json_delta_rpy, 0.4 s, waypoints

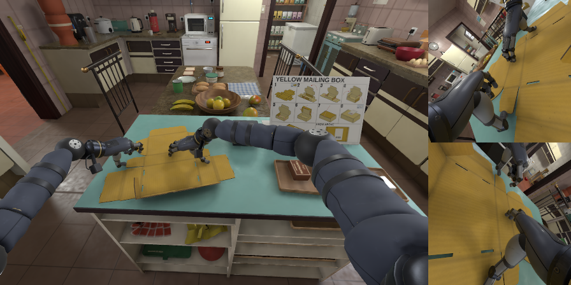R 667 -95 -4, 12 -5 -99, 57 82 3, 96, tips 15 -37 105, 21 129 107, 4 130 108, -13 131 104, -30 124 84. L 724 122 23, 26 -21 -94, -41 86 -30, 40, tips 13 -7 112, 15 -82 113, 6 -44 74, -10 -40 66, -22 -39 60. Base. Head -19 40. Camera 125 -24 536, 73 -25 -64, -32 -95 0

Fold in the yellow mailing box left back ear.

{"right": {"position": {"x": -5.7, "y": -1.9, "z": -24.4}, "rotation": {"roll": -1.2, "pitch": 2.2, "yaw": 0.5}, "thumb": {"thumb_x": 5.0, "thumb_y": 6.1, "thumb_z": 4.0}, "index": {"index_x": -0.2, "index_y": 0.6, "index_z": 0.3}, "middle": {"middle_x": 5.2, "middle_y": -12.8, "middle_z": 6.9}, "ring": {"ring_x": 0.1, "ring_y": 0.0, "ring_z": -0.1}, "little": {"little_x": -0.1, "little_y": 0.4, "little_z": -0.7}}, "left": {"position": {"x": 4.6, "y": -58.1, "z": 24.3}, "rotation": {"roll": -0.2, "pitch": 0.0, "yaw": 14.6}, "grip": 0.32, "thumb": {"thumb_x": 7.5, "thumb_y": -9.7, "thumb_z": -1.4}, "index": {"index_x": 0.1, "index_y": 0.3, "index_z": -0.2}, "middle": {"middle_x": 0.0, "middle_y": 0.0, "middle_z": 0.1}, "ring": {"ring_x": 0.0, "ring_y": 0.0, "ring_z": 0.1}, "little": {"little_x": 0.5, "little_y": 0.6, "little_z": -0.7}}}
